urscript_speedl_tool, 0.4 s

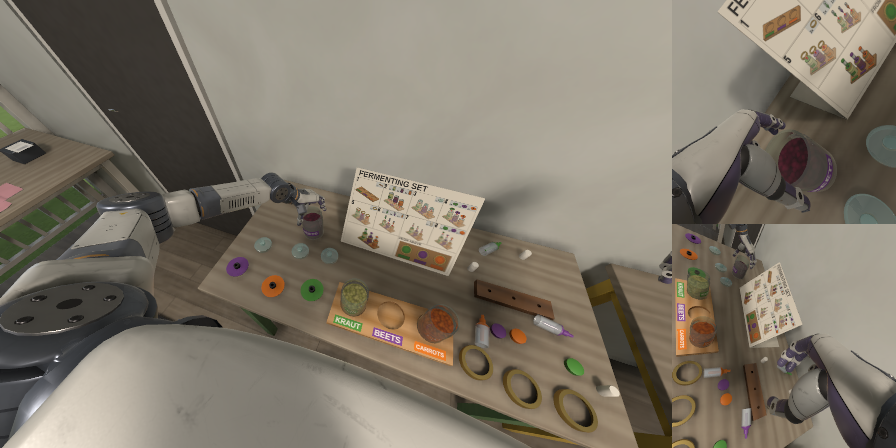R 567 341 132, 0 100 0, -50 0 87, 44, tips 15 17 124, 24 76 125, 6 77 125, -10 40 66, -21 39 60. L -93 655 550, 0 100 0, -74 0 -67, 96, tips 15 11 123, 24 -104 125, 6 -105 126, -10 -40 66, -21 -39 59. Base. Head 20 52. Camera 768, 0 79 61, 100 0 0

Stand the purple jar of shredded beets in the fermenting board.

speedl(in_tool([0.000, 0.000, 0.000, 0.00, 0.00, 0.00]), a=5) # right
rq_move(137) # right
set_thumb([0.000, 0.000, 0.000]) # right
set_index([0.000, 0.000, 0.000]) # right
set_middle([0.000, 0.000, 0.000]) # right
set_ring([0.000, 0.000, 0.000]) # right
set_little([0.000, 0.000, 0.000]) # right
speedl(in_tool([0.000, 0.001, 0.002, 0.00, 0.00, 0.00]), a=5) # left
rq_move(29) # left
set_thumb([0.000, -0.031, 0.001]) # left
set_index([-0.002, 0.025, 0.001]) # left
set_middle([0.000, 0.020, 0.000]) # left
set_ring([0.000, 0.000, 0.000]) # left
set_little([0.000, 0.000, 0.000]) # left
set_base([0.000, 0.000, 0.000])
set_head([0.00, 0.00])
